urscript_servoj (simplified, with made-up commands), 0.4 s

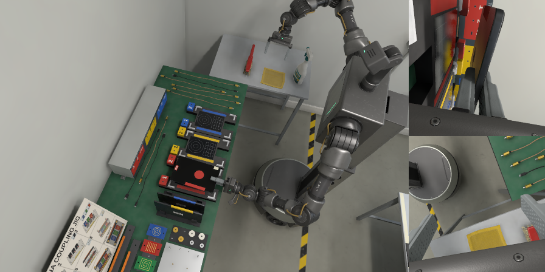R joints 125 52 -119 113 -62 28 -116, 481 -293 363, 0 34 -94, 100 0 0, 110. L joints -8 41 -28 86 36 6 -51, 529 473 85, 100 7 -1, 1 -7 100, 7. Torso joints 837. Base. Camera 402 1024 1475, 17 -48 -86, -91 -41 5
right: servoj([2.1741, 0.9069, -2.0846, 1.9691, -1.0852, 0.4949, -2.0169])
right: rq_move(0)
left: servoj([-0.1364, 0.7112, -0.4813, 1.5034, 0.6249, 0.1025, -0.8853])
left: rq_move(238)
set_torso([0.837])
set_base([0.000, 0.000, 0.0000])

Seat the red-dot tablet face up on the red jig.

right: servoj([2.1753, 0.9098, -2.0844, 1.9729, -1.0853, 0.4939, -2.0160])
left: servoj([-0.1036, 0.6163, -0.4789, 1.3428, 0.6330, 0.2322, -0.8152])
left: rq_move(255)
set_base([0.000, 0.000, 0.0004])
